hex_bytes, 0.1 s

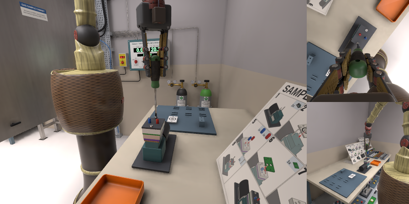R 4 37 488, -1 100 1, -93 0 -36, 30. Camera 336, -1 28 96, 100 3 0

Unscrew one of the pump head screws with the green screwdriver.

800800800800800800FFC
